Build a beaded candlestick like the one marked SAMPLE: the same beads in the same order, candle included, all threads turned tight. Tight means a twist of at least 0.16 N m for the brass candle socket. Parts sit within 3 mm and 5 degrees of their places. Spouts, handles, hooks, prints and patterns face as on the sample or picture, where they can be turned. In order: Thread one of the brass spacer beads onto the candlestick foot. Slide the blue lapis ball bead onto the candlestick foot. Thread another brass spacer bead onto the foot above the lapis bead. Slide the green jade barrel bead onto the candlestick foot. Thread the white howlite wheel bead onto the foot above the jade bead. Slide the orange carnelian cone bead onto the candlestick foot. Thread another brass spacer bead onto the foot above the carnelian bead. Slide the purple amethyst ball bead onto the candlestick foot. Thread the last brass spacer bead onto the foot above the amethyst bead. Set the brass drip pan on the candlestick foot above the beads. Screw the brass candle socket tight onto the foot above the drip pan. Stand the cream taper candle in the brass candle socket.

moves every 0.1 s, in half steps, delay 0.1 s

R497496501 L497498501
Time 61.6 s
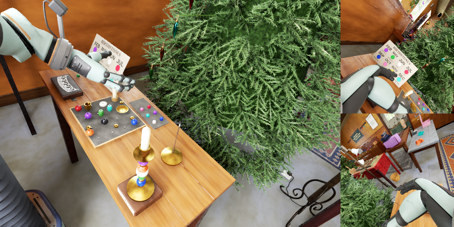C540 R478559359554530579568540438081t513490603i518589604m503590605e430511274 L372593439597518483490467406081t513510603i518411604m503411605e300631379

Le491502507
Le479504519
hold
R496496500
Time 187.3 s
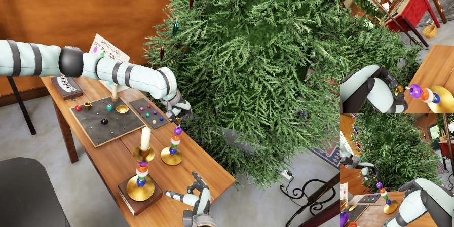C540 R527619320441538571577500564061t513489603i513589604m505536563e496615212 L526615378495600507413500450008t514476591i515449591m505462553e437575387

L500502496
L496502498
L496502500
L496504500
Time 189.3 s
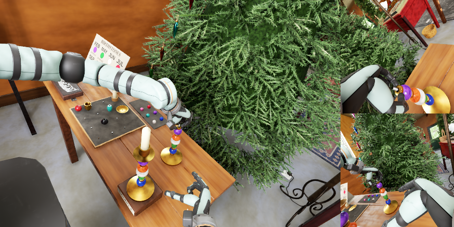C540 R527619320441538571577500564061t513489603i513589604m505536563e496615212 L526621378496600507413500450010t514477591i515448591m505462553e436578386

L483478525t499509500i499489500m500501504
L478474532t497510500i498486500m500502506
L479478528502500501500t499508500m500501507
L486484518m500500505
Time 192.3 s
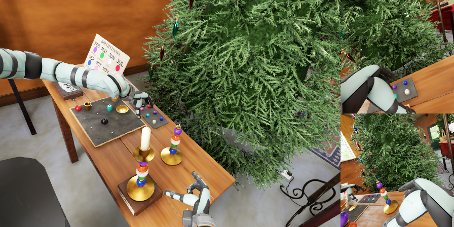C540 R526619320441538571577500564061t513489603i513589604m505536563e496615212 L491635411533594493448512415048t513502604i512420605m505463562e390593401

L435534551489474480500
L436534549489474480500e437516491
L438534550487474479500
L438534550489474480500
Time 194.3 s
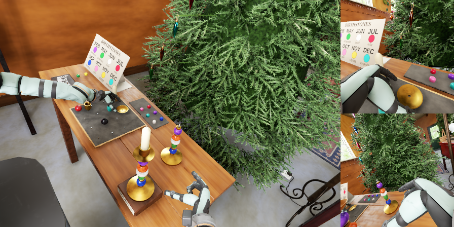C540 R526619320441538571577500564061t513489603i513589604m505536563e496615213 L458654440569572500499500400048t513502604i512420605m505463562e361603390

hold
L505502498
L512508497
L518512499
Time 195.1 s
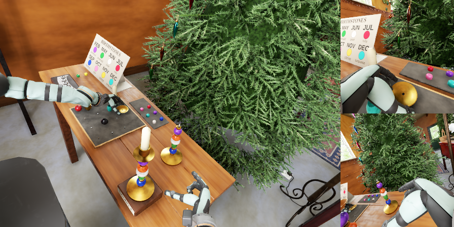C540 R526619320441538571577500564061t513489603i513589604m505536563e496615213 L463659440569572499499500400042t513498604i513424605m505463562e367607389

L501498498t500495500i500506500
Li500506500
Lt500499500i500502500
Lt500496500i501504500m500500498
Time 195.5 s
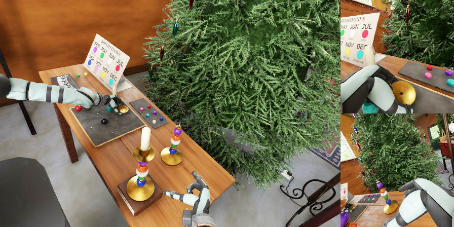C540 R526619320441538571577500564061t513489603i513589604m505536563e496615213 L463659440569572500499500400035t513494604i512430605m505463562e367607389

Lt500495500i501505500m500500497
hold
Lt500495500i500505500m500500497
Lt500496500i500504500
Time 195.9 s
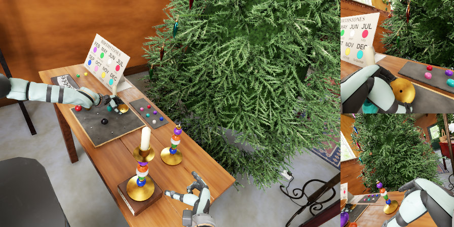C540 R526619320441538571577500564061t513489603i513589604m505536563e496615213 L463659440569572500499500400033t513493604i513433605m505463559e367607389

Lt500499500i500501500m500500501
Lt500501500i500499500
Lt500501500i500499500
Lt500502500i500498500
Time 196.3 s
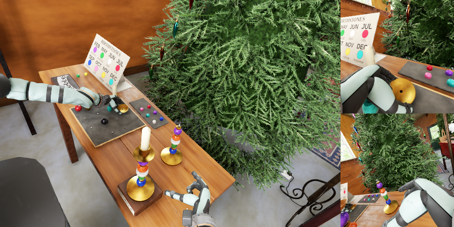C540 R526619320441538571577500564061t513489603i513589604m505536563e496615213 L463659440569572500499500400035t513494604i513431605m505463559e367607389

Lt500502500i500497500
Lt500506500i501492500
Lt500508500i500490500m500500501
Lm500500502
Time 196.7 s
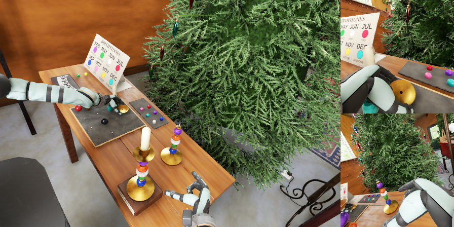C540 R526619320441538571577500564061t513489603i513589604m505536563e496615213 L463659440569572500499500400042t513498605i513425605m505463560e367607389

Lt500502500
L498496499
L494492500m500500501
L489486500
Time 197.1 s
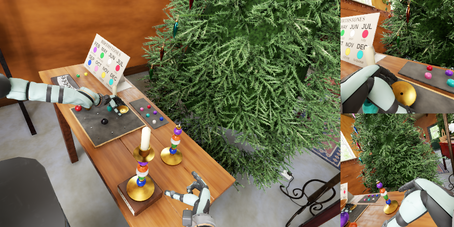C540 R526619320441538571577500564061t513489603i513589604m505536563e496615213 L463659440569572500499500400048t513502604i513420605m505463562e367607389

L481480499
L477474499
L479476498
L486484498
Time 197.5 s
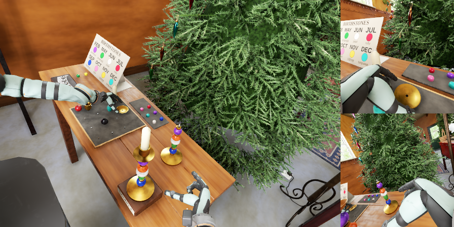C540 R526619320441538571577500564061t513489603i513589604m505536563e496615213 L459655440569572500500500400048t513502604i513420605m505463562e362604390

L494492500
hold
hold
hold
L499498497
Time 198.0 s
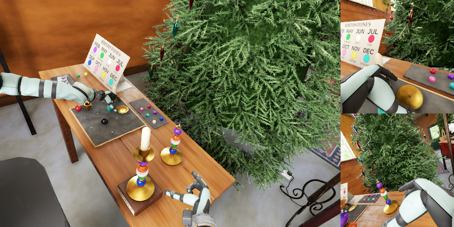C540 R526619320441538571577500564061t513489603i513589604m505536563e496615213 L458654440569572500499500400048t513502604i513420605m505463562e361604390

L500498496
L500498496
hold
hold
L507504499
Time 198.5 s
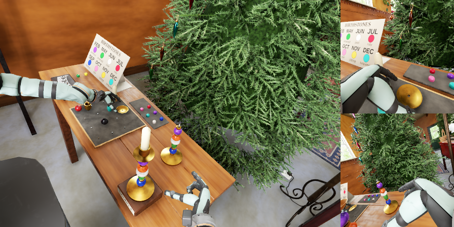C540 R526619320441538571577500564061t513489603i513589604m505536563e496615213 L458654439569572500499500400048t513502604i513420605m505463562e361604390

L513510499
L516514498501502498500
L519514497t500497500i500503500
L514512497t500495500i500505500
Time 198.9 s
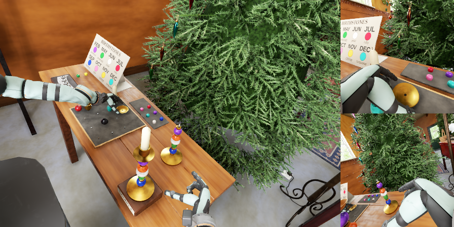C540 R526619320441538571577500564061t513489603i513589604m505536563e496615213 L462658439570572499498500400047t513501605i513421605m505463562e365607389

L509510499t500495500i500505500
Lt500495500i500505500
L501498498t500496500i500505500
Lt499496500i500505500
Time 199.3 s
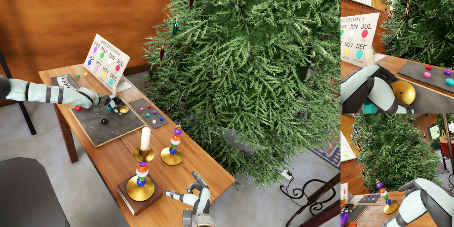C540 R526619320441538571577500564061t513489603i513589604m505536563e496615213 L463659439570572499499500400038t514496605i513427605m505463562e367608388

Lt499496500i500501500
Lt499497500i500503500
Lt500496500i500505500m500500497
Lt500496500i500506500
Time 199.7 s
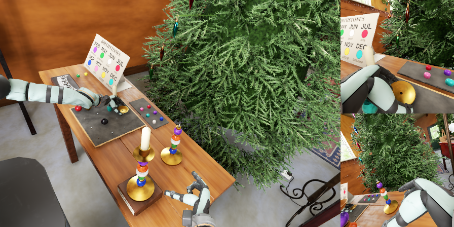C540 R526619320441538571577500564061t513489603i513589604m505536563e496615213 L463659439570572499499500400037t513495604i513429605m505463562e367608388

Lt500495500i500506500
Lt500494500i500504500m500500497
Li500504500
L499490497t500494500e500492506
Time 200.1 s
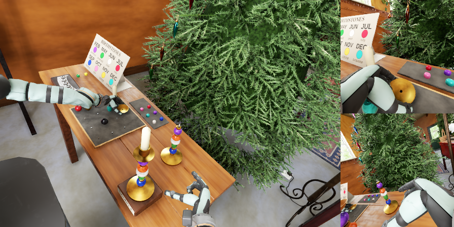C540 R526619320441538571577500564061t513489603i513589604m505536563e496615213 L463659439570572499499500400033t513493605i513432605m505463558e367608388

L499480497i501505500m500500499
L506466492
L518454479500502500500
L533446462500506500500
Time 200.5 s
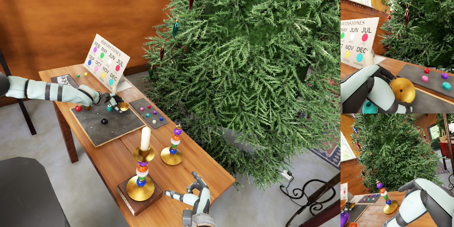C540 R526619320441538571577500564061t513489603i513589604m505536563e496615213 L465653437570572499498500400033t513493605i513432605m505463557e366605390

L550444443500510500500e517494511
L560446430500512500500e528498510
L564446427500514500500
L563444429500514500500
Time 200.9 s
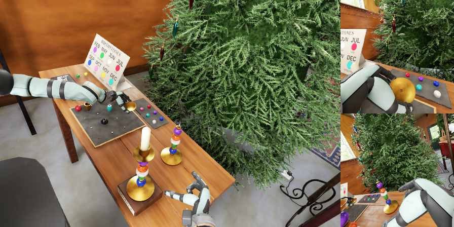C540 R526619320441538571577500564061t513489603i513589604m505536563e496615213 L478642423569572493490500401033t513493605i513432605m505463557e372605392

L561446428498512499500
L561446428498512499500e553502503
L563446429500514500500e558498503
L563446429500514500500e564500499
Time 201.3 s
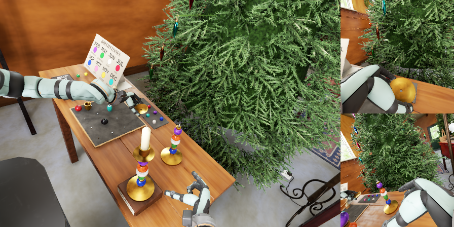C540 R526619320441538571577500564061t513489603i513589604m505536563e496615213 L492630408568572486480500402033t513493605i513432605m505463557e383606392

L564446427500512500500e567500496
L561446428500512500500e570498493
L561444428501514498500e571494491
L559448432499512497500e570490488
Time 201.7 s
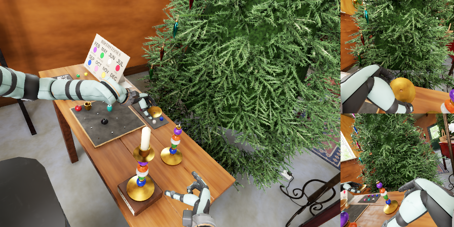C540 R527619320441538571577500564061t513489603i513589604m505536563e496615213 L506619392567572480471500404033t513493605i513432605m505463557e398606390

L552454439498510499500
L539462454500508500500
L523474471500506500500
L511484485
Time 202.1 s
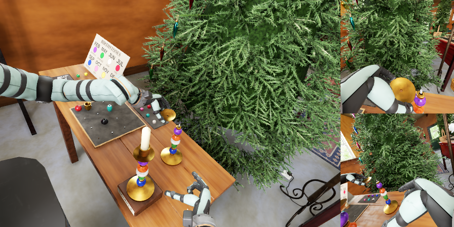C540 R527619320441538571577500564061t513489603i513589604m505536563e496615212 L515611381565572476465500406033t513493605i513432605m505463557e410604388

hold
hold
hold
hold
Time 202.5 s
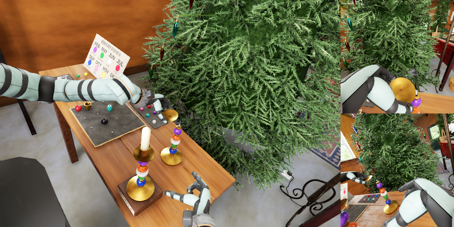C540 R527619320441538571577500564061t513489603i513589604m505536563e496615212 L516611380565572475465500406033t513493605i513432605m505463557e410604387

L498498499
Lt501495500i499504500
L496498500
hold
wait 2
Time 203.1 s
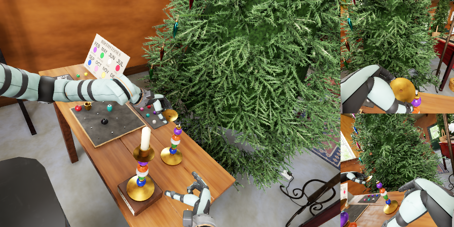C540 R527619320441538571577500564061t513489603i513589604m505536563e496615212 L516611380565572475465500406033t514493605i512432605m505463557e410604387

L508500497497500501500
L518502493494500504500
L530502486489500506500
L537504483485500509500
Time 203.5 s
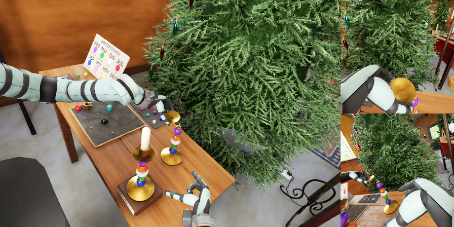C540 R526619320441538571577500564061t513489603i513589604m505536563e496615212 L520612379563572472465494406033t514493605i512432605m505463557e415603386

L534504486488500508500
L523502492491500505500e526486496
L508502497
L498502499
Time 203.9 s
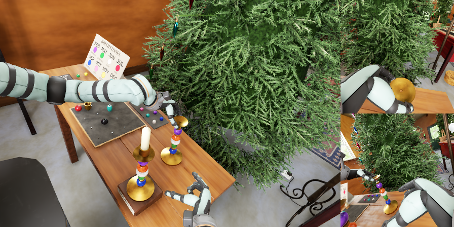C540 R527619320441538571577500564061t513489603i513589604m505536563e496615212 L526614377560573467466486407033t514493605i512432605m505463557e421600384

L496502500
L497502501
L498504499
L498504499
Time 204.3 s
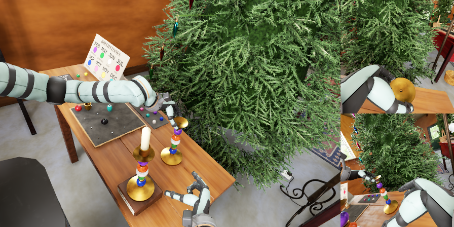C540 R527619320441538571577500564061t513489603i513589604m505536563e496615212 L526615377560573467466486407033t514493605i512432605m505463557e421601384

L497502501t499495500i501504500
L496502500
hold
hold
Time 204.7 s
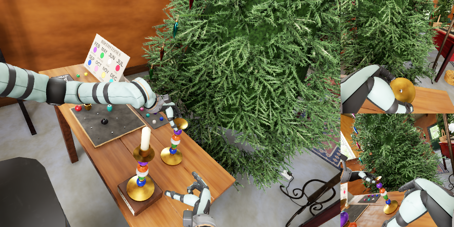C540 R527619320441538571577500564061t513489603i513589604m505536563e496615212 L526616377560573467466486407033t513493605i513432605m505463557e420601383

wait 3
L497496501
hold
hold
L496500500
L496504500t500496500i500503500
L496506500t500499500i500501500
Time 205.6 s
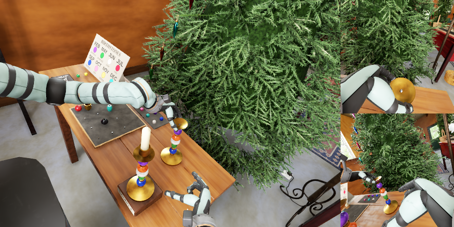C540 R527619320441538571577500564061t513489603i513589604m505536563e496615212 L526617377560573467465486407033t513493605i513433605m505463557e420602383

L497506501t500501500i500499500
Lt500501500i500498500
L496498500i500499500
L489492500503500497500t500501500i500499500
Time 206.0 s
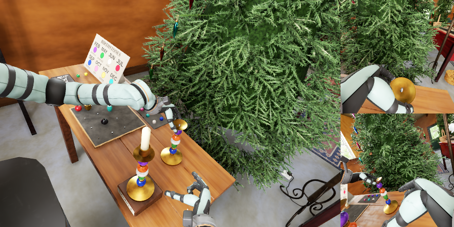C540 R527619320441538571577500564061t513489603i513589604m505536563e496615212 L526618377560573467466486407035t513494605i513431605m505463557e420602383

L481486503506500496500t500504500i500496500
L470480509511500494500t500510500i500489500m500500503
L462474512515500491500t500514499i500485500m500500504
L467476510513500490500i500487499m500500504
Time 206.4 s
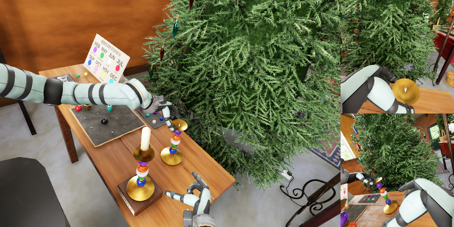C540 R527619320441538571577500564061t513489603i513589604m505536563e496615212 L521615378563573472465494406046t513501605i512423606m505463558e414604385

L478484506509500495500t500505499m500500503
L488492503
L496496500501500498500
hold
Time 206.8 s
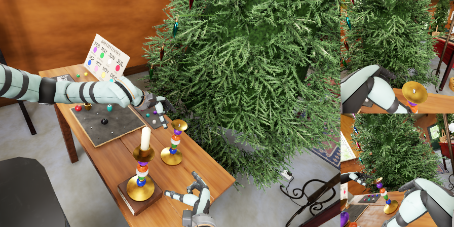C540 R526619320441538571577500564061t513489603i513589604m505536563e496615212 L517612380565572476465500406058t513509604i512413604m505463562e412604386

L498496499
hold
Li501500500m500500504
Li504499500m499497519
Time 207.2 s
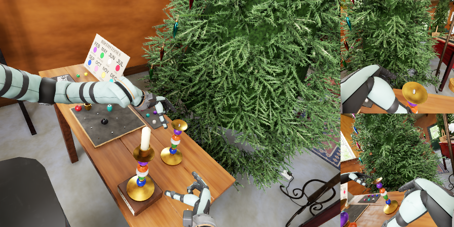C540 R527619320441538571577500564061t513489603i513589604m505536563e496615212 L517612380565572476465500406058t513509604i513413604m505463562e411604386

Lt500501500i506498500m498479536
Lt500502499i506497499m499459536
Lm500452522
Lm502469507
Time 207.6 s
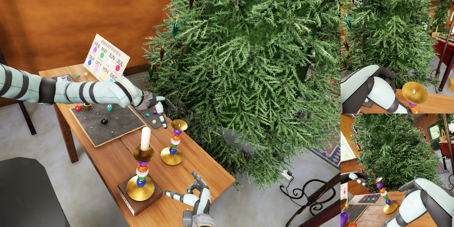C540 R527619320441538571577500564061t513489603i513589604m505536563e496615212 L518612380565572476465500406074t513511603i519413605m503435603e412604386

Lm502483500
hold
hold
Lm500499500
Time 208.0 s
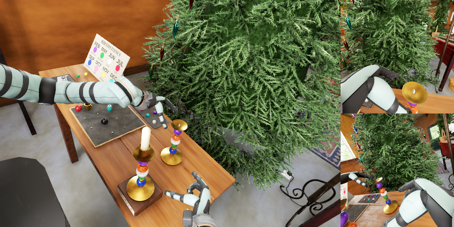C540 R527619320441538571577500564061t513489603i513589604m505536563e496615212 L518612380565572476465500406081t513510603i520414605m506411605e412604386

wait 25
R497498501 L496498500t500498501i501500500m500501500
R499504508498500499500t500506501i500495501 L489500506501500503500t500488502i500505500m500507500e494494508
R500512520497500497500t500511501i500489501 L477504512502500505500t500483501i500511500m500512500e486494513
R503524540495500496500t500512501i500487501 L460510522503498508500m500512500e470500515
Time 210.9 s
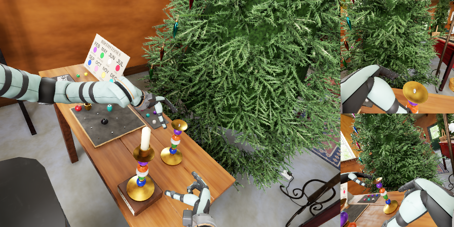C540 R527620321441538571577500564055t513493604i513585605m505536563e496616214 L516613380564573476465500406076t513504604i520418606m506415605e410604388

R506538557492500494500t500505501i500495501m500500499 L443518532503498512500t500489500m500512500e455502518
R509548571491500492500t500518500i500482500m500500498 L427524543504496517500i500506499m500512500e443500522
R511556581489502489500t500504500i500497500m500500499 L417528547505496519500t500495500i500501500m500501500e436496523
R512560585489502491500 L412528548505496519500t500492500i500502500m499500500e432494523
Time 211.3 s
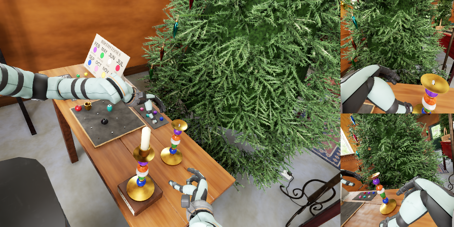C540 R529630335443545569577500564032t513508605i513569606m505536562e499619229 L503618388557579480467499405050t513491605i520428605m505430605e398604392

R512558585489500491500m500500501 L414528548505496519500t500499500i500504500m500503500e432490521
R512560583488500488500 L414528548507496520500e434486518
R512560583488502488500 L414528548507496520500t500502500i500501500m500501500e433482515
R507558581489502491500 L414530548505494519500t500496500i500501500m500501500e435480514
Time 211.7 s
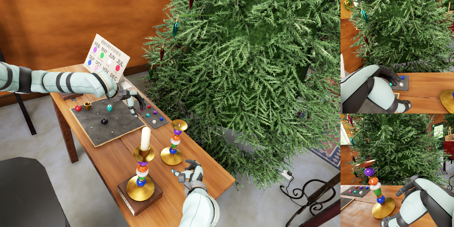C540 R532644354446555564576500564037t513505605i513573606m505536562e501619249 L484625399546588485470499405044t513488605i520431605m505432605e382601396

R500554578491502492500 L415530547504494521500t500501500i500502500m500501500
R487546573492502492500 L415528547506496522500t500497500m500502500
R479534560 L414528548507496520500t500502500m500501500
R477520540 L415528547505496519500
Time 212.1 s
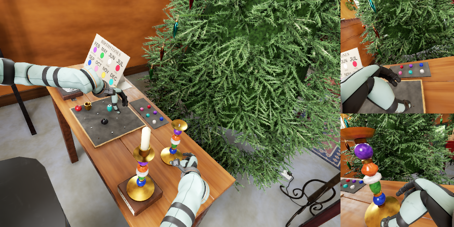C540 R531656370449561561577500564037t513505605i513573606m505536563e500616267 L465632410532594490474498403042t513487605i520432605m505433605e368596398

R482510523 L416528545505496519500
R492504509 L418528546507496520500
L418528546507494520500e458466502
L418530546507494520500
